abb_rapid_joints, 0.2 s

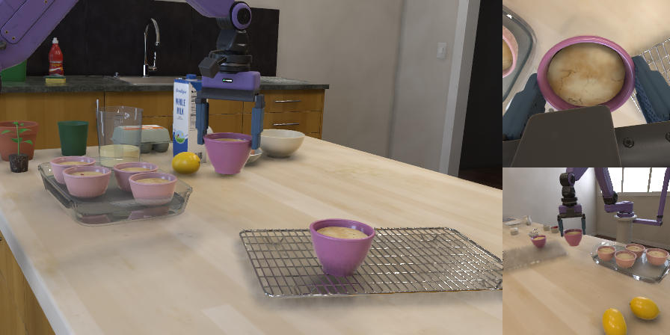R joints 26 -36 37 83 0 60 -36, 557 20 1009, 0 0 -100, 72 -70 0, 90. Camera 50 -868 1192, 52 83 -22, 85 -52 4
MoveAbsJ [25.7,-35.8,37.2,82.7,0.2,60.3,-35.9], vmax, fine, tool0;
g_MoveTo 89.6;

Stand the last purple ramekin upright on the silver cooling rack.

MoveAbsJ [28.0,-32.1,39.4,78.6,0.0,62.1,-41.8], vmax, fine, tool0;
g_MoveTo 79.4;
